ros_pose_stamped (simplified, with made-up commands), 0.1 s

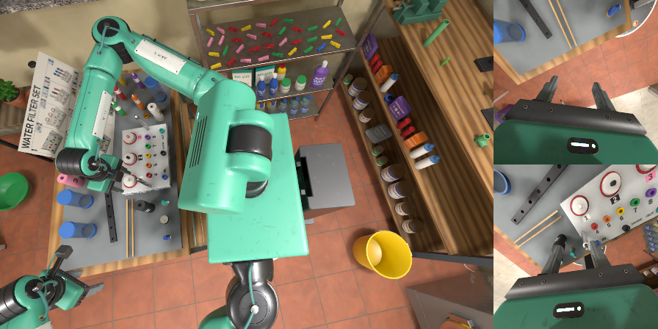R 491 -104 1095, 0 -1 -100, -29 -96 1, 56. L 544 199 1129, -1 0 -100, -87 50 1, 69. Base. Camera 65 118 1836, -1 -31 -95, -100 8 -1
right_pose: {position: {x: 0.4905, y: -0.1036, z: 1.0951}, orientation: {x: 0.989, y: -0.145, z: 0.000, w: 0.003}}
right_gripper: {position: 0.0558}
left_pose: {position: {x: 0.5441, y: 0.1993, z: 1.1285}, orientation: {x: 0.502, y: -0.865, z: -0.002, w: 0.003}}
left_gripper: {position: 0.0688}
base: {forward: 0.0000, left: 0.0000, turn_left: 0.000}

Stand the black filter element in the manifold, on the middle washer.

right_pose: {position: {x: 0.4761, y: -0.0573, z: 1.0856}, orientation: {x: 0.994, y: -0.108, z: -0.001, w: -0.003}}
left_pose: {position: {x: 0.5440, y: 0.1995, z: 1.1286}, orientation: {x: 0.502, y: -0.865, z: -0.002, w: 0.003}}
base: {forward: 0.0000, left: -0.0002, turn_left: 0.000}
